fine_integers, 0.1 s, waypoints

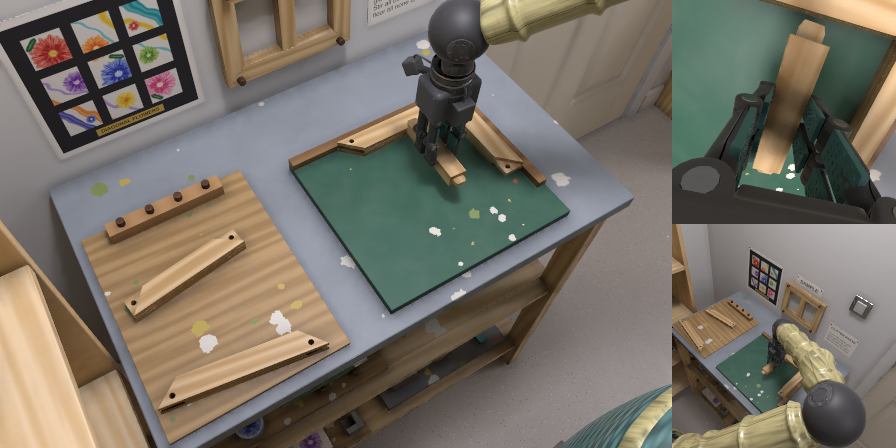R 635 -263 94, 0 1 -100, -23 -97 -1, 29. Base. Camera 232 304 890, 41 -36 -84, -66 -75 0
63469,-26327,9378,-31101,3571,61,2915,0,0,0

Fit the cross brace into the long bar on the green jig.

63651,-27504,8018,-31252,2900,60,68,5,0,3
